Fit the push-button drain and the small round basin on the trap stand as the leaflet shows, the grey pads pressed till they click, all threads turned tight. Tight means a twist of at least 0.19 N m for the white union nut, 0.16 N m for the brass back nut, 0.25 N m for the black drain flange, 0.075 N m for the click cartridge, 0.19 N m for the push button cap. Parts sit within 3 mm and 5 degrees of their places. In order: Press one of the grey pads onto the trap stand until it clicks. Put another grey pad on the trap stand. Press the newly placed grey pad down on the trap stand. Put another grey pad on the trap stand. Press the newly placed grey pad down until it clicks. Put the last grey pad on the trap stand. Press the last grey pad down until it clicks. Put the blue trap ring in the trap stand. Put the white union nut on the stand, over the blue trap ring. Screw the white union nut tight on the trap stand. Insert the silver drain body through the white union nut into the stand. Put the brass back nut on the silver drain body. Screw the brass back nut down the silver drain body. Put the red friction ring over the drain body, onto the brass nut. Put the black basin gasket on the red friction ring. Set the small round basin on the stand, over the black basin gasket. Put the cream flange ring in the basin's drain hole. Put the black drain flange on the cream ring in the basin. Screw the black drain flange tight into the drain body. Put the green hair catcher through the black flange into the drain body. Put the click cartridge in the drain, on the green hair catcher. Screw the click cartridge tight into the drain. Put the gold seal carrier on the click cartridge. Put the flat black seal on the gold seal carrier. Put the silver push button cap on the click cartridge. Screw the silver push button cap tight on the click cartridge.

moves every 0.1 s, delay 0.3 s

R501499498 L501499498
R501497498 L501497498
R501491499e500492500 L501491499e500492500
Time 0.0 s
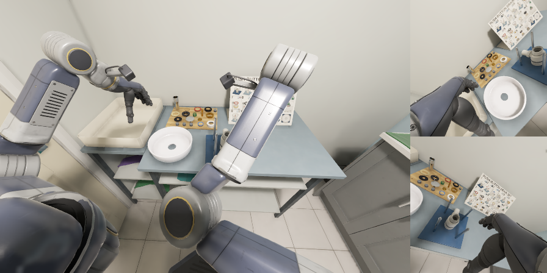C544 R536570339500600500527500596096t515488623i521606624m504606625r487607622l472604602e491568271 L438569358500600500473500404096t515512623i521394624m504394625r487393622l472396602e385565292 E515543

R501484499e500484500 L501483499e500483500
R501477498e501479501 L501476498e501479501
R501473498e501476502 L501472498e501477502
R501474499e501476501 L501474499e501477502
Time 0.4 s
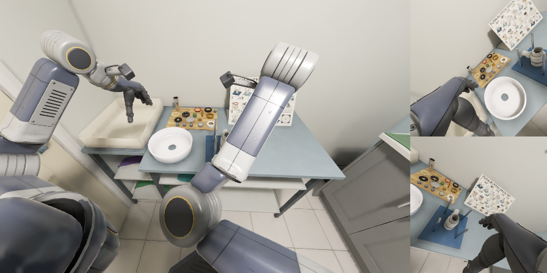C544 R536570339500600500527500596096t515488623i521606624m504606625r487607622l472604602e491569271 L438568358500600500473500404096t515512623i521394624m504394625r487393622l472396602e385566291 E515543

R501478499e500479500 L501478499e500479500
R500479499e500479500 L500479499e500479500
R500481498e500481500 L500480498e500481500
R501482498e500483500 L501482498e500483500
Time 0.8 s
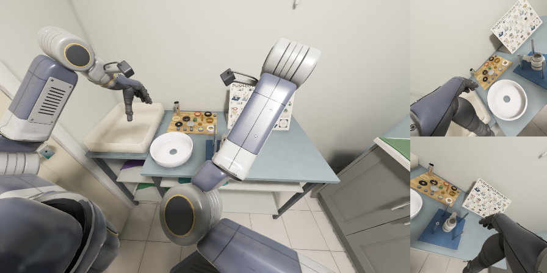C544 R536569340500600500527500596096t515488623i521606624m504606625r487607622l472604602e492568271 L438567358500600500473500404096t515512623i521394624m504394625r487393622l472396602e385565292 E515543

R501485498e500484499 L501485498e500485499
R501491499e500489499 L501491499e500490499
hold
hold
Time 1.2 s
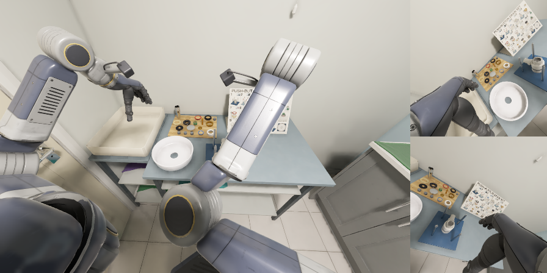C544 R536569339500600500527500596096t515488623i521606624m504606625r487607622l472604602e492568271 L438567358500600500473500404096t515512623i521394624m504394625r487393622l472396602e385565292 E515543

hold
hold
hold
R502498498
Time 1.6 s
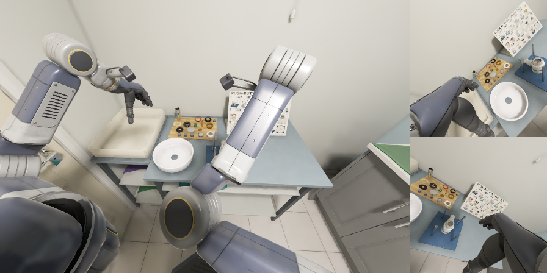C544 R536571340500600500527500596096t515488623i521606624m504606625r487607622l472604602e491568271 L438569358500600500473500404096t515512623i521394624m504394625r487393622l472396602e385565291 E515543

R503497499502500500500
R505494501503501501500e504502505
R508490503505501501500e507503509
R512486504507501501500e509503511
R515482505508502501500e514504515
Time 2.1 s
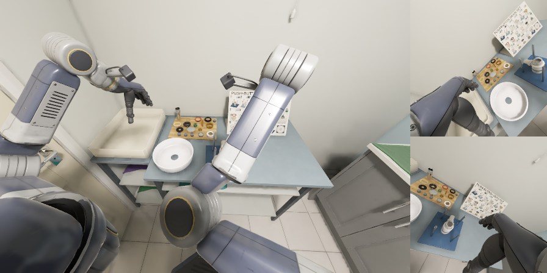C544 R536570340500600501527499596096t515488623i521606624m504606625r487607622l472604602e491568271 L438569358500600500473500404096t515512623i521394624m504394625r487393622l472396602e385565292 E515543

R517478505510502501500e517505517
R519475505512501501500e519506518
R520471504514501500500e520506518
R521467503515500498500e526507521
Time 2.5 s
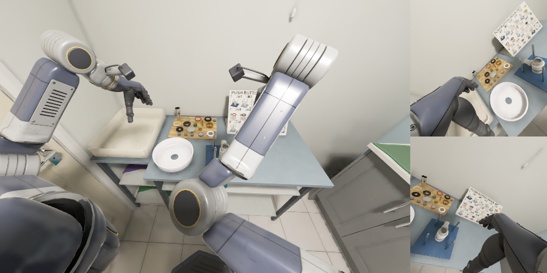C544 R541564342499599510529490595096t515488623i521606624m504606625r487607622l472604602e496569276 L438568358500600500473500404096t515512623i521394624m504394625r487393622l472396602e385565292 E515543

R521465501516499497500e529509521
R520464499516498495500e533509521
R518463497516497493500e536509520 L501499498
R514465494516496491500e542510519
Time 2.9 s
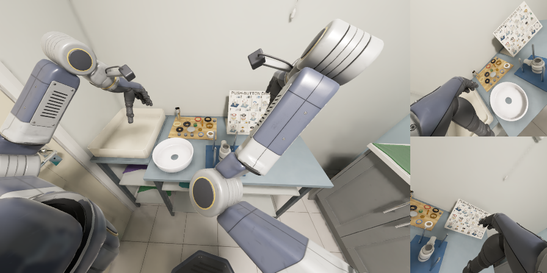C544 R549551346500595530530471591096t515488623i521606624m504606625r487607622l472604602e505572284 L438569358500600500473500404096t515512623i521394624m504394625r487393622l472396602e385565292 E515543

R510468492515495489500e546511517
R505472490513493487500e548510514
R496477489510490485500e549508511
R483481489509486483500e545507507
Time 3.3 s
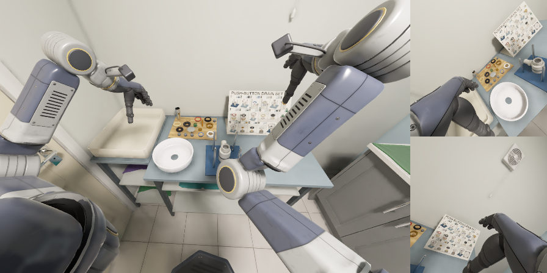C544 R557535346509585552521447582096t515488623i521606624m504606625r487607622l472604602e521576293 L438569358500600500473500404096t515512623i521394624m504394625r487393622l472396602e385565291 E515543

R470484487508482483500e536503504
R461488485506479484500e530498502
R458493482504477483500e530496502
R470499483502481484500e538494500
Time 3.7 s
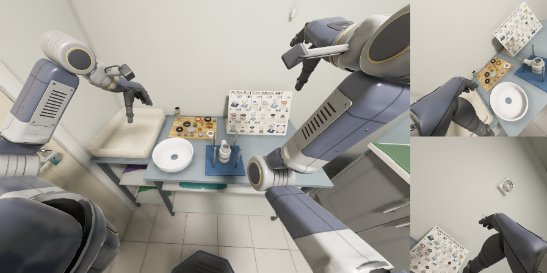C544 R554524343518571568495432573096t515488623i521606624m504606625r487607622l472604602e542579298 L438568358500600500473500404096t515512623i521394624m504394625r487393622l472396602e384565291 E515543

R494503490500490489500e550493496
R514507496497497493500e554494492
R523511499495500496500e556494486
R525514499493501497500e556494481
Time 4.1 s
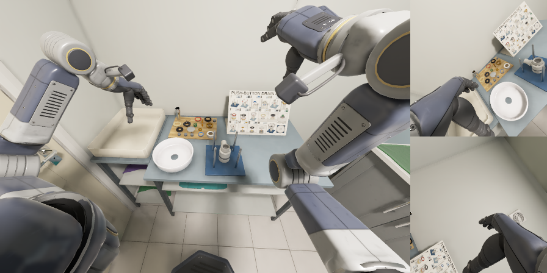C544 R538521337514563576456435562096t515488623i521606624m504606625r487607622l472604602e557577298 L438569358500600500473500404096t515512623i521394624m504394625r487393622l472396602e385565291 E515543

R525518497491501498500e552494477
R526522495490502499500e550495472
R528525493488504500500e548494468
R529527491487504501500e542493466
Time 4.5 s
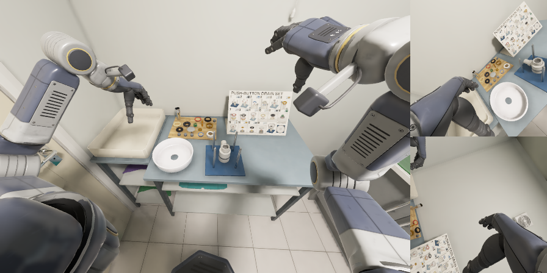C544 R546527336519567572450444566096t515488623i521606624m504606625r487607622l472604602e582575292 L438569358500600500473500404096t515512623i521394624m504394625r487393622l472396602e384565291 E515543

R529528489487505502500e538495464
R529528487486506504500e535495462
R528528485486506505500e530494461
R527527484486506506500e526495461
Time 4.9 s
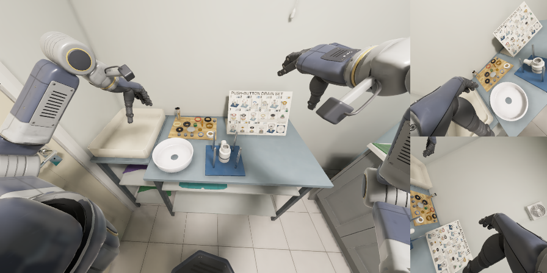C544 R558538333523578558453457577096t515488623i521606624m504606625r487607622l472604602e602572278 L438569358500600500473500404096t515512623i521394624m504394625r487393622l472396602e384565291 E515543

R526525482486507506500e522494462
R524524481487508507500e518494463
R522522480488508508500e515496464
R519520480489507508500e512497466
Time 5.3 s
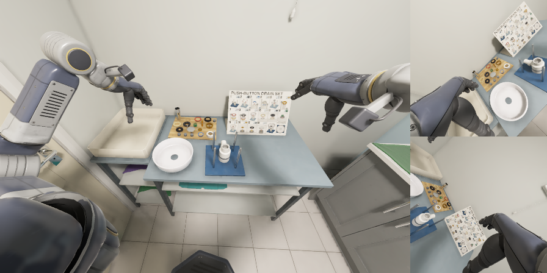C544 R570552327521590537464472589096t515488623i521606624m504606625r487607622l472604602e616569261 L438569358500600500473500404096t515512623i521394624m504394625r487393622l472396602e384565292 E515543

R517517481490507507500e509496470
R515515483491507507500e507495472
R512513484492506506500e505496476
R510510485494505506500e503497479
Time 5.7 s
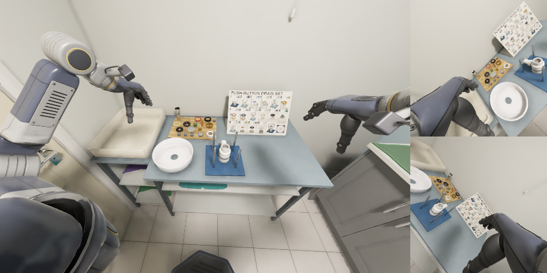C544 R579562318514597518477486596096t515488623i521606624m504606625r487607622l472604602e623567245 L438569358500600500473500404096t515512623i521394624m504394625r487393622l472396602e384565292 E515543

R508509487495505505500e502496482
R506507490496504504500e501497487
R504504492497503503500e500498493
R502502494498502502500e500499496
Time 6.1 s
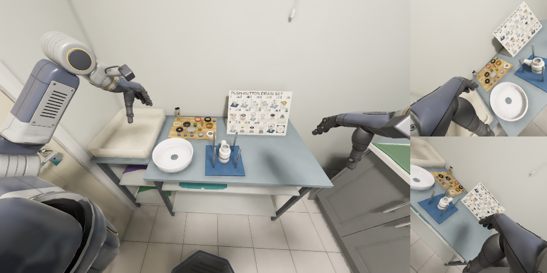C544 R585568310505600505487495599096t515488623i521606624m504606625r487607622l472604602e625566233 L438569358500600500473500404096t515512623i521394624m504394625r487393622l472396602e384565292 E515543

Re500499499
hold
R500500499
hold
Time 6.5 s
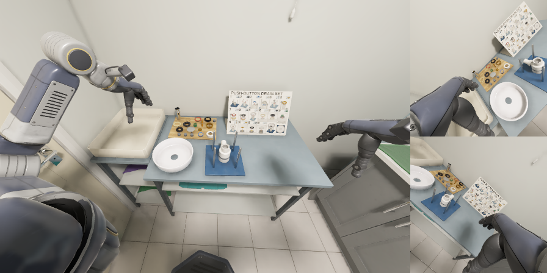C544 R586571307500600500492500600096t515488623i521606624m504606625r487607622l472604602e625565229 L438569358500600500473500404096t515512623i521394624m504394625r487393622l472396602e384565292 E515543

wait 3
R500499498
hold
R500499498
hold
hold
B501501500
B506504497
B516510491
